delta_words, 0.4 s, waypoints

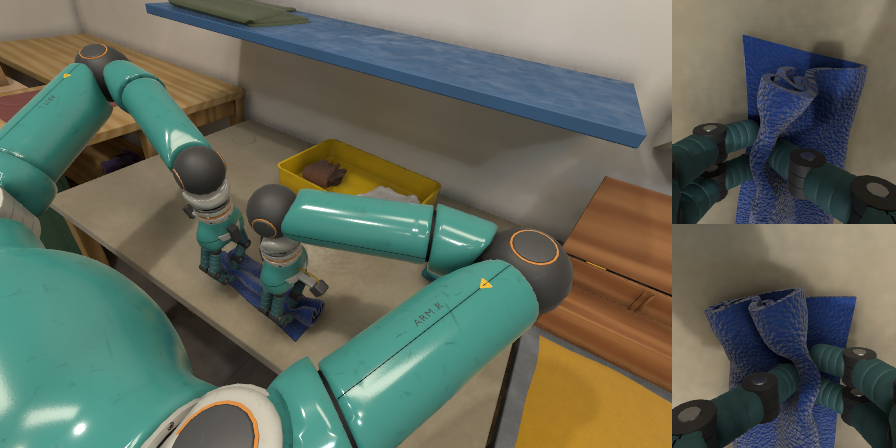R -32 509 395, 10 99 13, -56 17 -81, 5, tips 0 1 143, 12 22 146, -12 23 146. L -152 506 475, 10 99 13, 55 -16 82, 3, tips 0 -1 142, 12 -22 146, -12 -22 146. Base. Camera 1342, 6 62 78, 100 -10 0

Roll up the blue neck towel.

R up 1 open 41t500465503i500507501m500507501 L left 1 up 1 near 1 tipaway 0 open 41t500534504i500492501m500493501 B500500500
